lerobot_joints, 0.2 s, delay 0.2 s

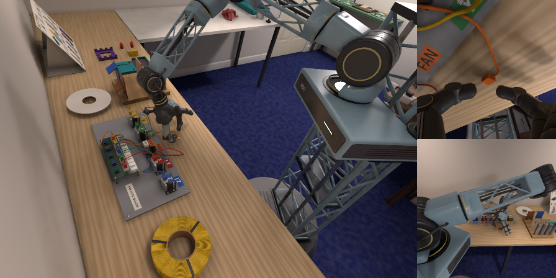R joints 47 76 47 98 119 -63 -40, 600 -135 28, -37 4 -93, -32 -94 8, 32, tips 0 -29 158, 30 125 156, 0 26 160, -30 124 157. Torso joints 665. Base. Camera 601 589 762, -14 -68 -72, -99 7 12
{"j1.pos": 47.2, "j2.pos": 76.5, "j3.pos": 47.4, "j4.pos": 97.9, "j5.pos": 119.2, "j6.pos": -63.4, "j7.pos": -40.1, "grip.pos": 21, "thumb_x.pos": 0.0, "thumb_y.pos": -28.9, "thumb_z.pos": 158.2, "index_x.pos": 30.3, "index_y.pos": 124.8, "index_z.pos": 156.4, "middle_x.pos": 0.0, "middle_y.pos": 26.4, "middle_z.pos": 160.1, "ring_x.pos": -30.3, "ring_y.pos": 124.4, "ring_z.pos": 156.7, "t1.pos": 665.2, "forward.pos": 0.0, "left.pos": 0.0, "turn_left.pos": 0.0}

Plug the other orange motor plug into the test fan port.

{"j1.pos": 47.6, "j2.pos": 76.1, "j3.pos": 47.6, "j4.pos": 98.4, "j5.pos": 119.3, "j6.pos": -62.7, "j7.pos": -39.0, "grip.pos": 21, "thumb_x.pos": 0.0, "thumb_y.pos": -28.7, "thumb_z.pos": 158.3, "index_x.pos": 30.3, "index_y.pos": 124.8, "index_z.pos": 156.0, "middle_x.pos": 0.0, "middle_y.pos": 26.9, "middle_z.pos": 160.0, "ring_x.pos": -30.3, "ring_y.pos": 124.5, "ring_z.pos": 156.6, "t1.pos": 665.4, "forward.pos": 0.0, "left.pos": 0.0, "turn_left.pos": 0.0}
